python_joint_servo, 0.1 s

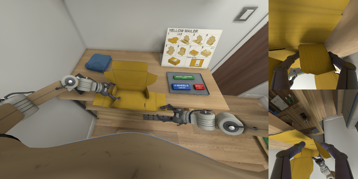R joints 55 59 -115 119 5 -16 -41, 290 -148 30, 33 67 -66, -90 44 0, 44, tips 0 -31 146, 0 29 147. L joints 35 42 -54 91 -45 -8 -65, 420 153 27, 29 -64 -71, 96 20 21, 75, tips 0 47 146, 0 -45 147. Torso joints 545. Base. Head 5 57. Camera 85 5 601, 54 5 -84, 8 -100 0
right.servo_j([0.964, 1.023, -2.012, 2.083, 0.081, -0.274, -0.720])
right.gripper.move(0.044)
right.move_thumb(0.000, -0.031, 0.146)
right.move_index(0.000, 0.029, 0.147)
left.servo_j([0.604, 0.736, -0.934, 1.591, -0.792, -0.137, -1.137])
left.gripper.move(0.075)
left.move_thumb(0.000, 0.047, 0.146)
left.move_index(0.000, -0.045, 0.147)
torso.move(0.545)
base.move(0.000, 0.000, 0.000)
head.move(0.085, 1.001)

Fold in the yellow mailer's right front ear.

right.servo_j([0.885, 0.922, -1.984, 2.074, 0.171, -0.393, -0.725])
right.move_index(0.000, 0.030, 0.147)
left.servo_j([0.576, 0.734, -0.941, 1.600, -0.752, -0.166, -1.165])
left.gripper.move(0.087)
left.move_thumb(0.000, 0.045, 0.146)
left.move_index(0.000, -0.058, 0.147)
